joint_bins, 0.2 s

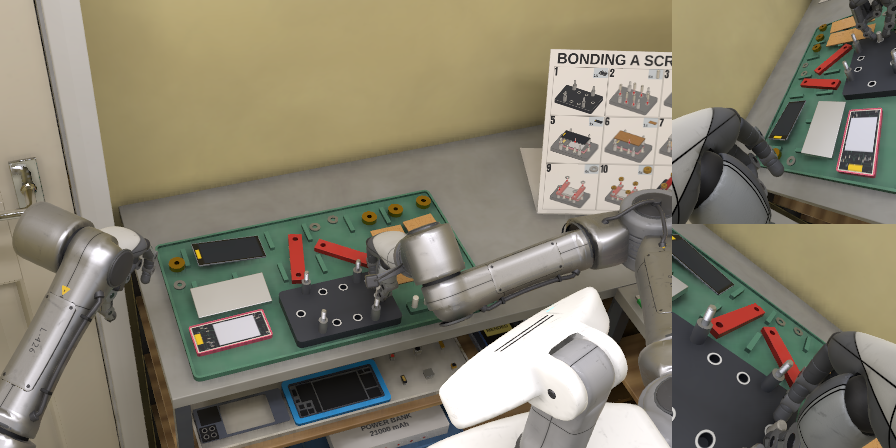R joints 73 46 -78 127 38 -89 98, 601 -61 891, 5 0 -100, 100 -1 5, 2, tips 17 39 134, 17 64 135, 7 49 68, -11 47 60. L joints 40 67 -13 116 86 -83 2, 605 337 999, 0 0 -100, -71 71 0, 44, tips 12 -9 132, 17 -90 131, 7 -47 80, -10 -43 71. Torso joints 628. Base. Camera -352 408 2049, 67 -27 -69, -33 -94 5

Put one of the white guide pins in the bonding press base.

130 131 131 131 133 127 126 20 128 126 128 128 130 128 128 127 131 128 128 131 128 128 128 128 128 128 128 95 128 127 127 128 130 127 128 128 128 128 128 128 128 128 128 128
